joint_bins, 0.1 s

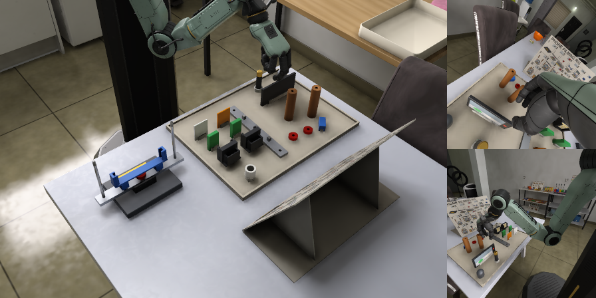R joints -76 13 121 -22 -105 27, 258 470 911, -3 -3 -100, 80 60 -4, 32, tips 20 31 148, 31 82 150, 9 81 150, -14 48 80. Torso joints 609. Base. Camera 1455 265 1778, -70 3 -71, 4 100 1

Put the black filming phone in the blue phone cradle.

123 127 122 126 133 135 72 128 128 128 128 128 128 128 128 128 128 128 128 128 128 128 128
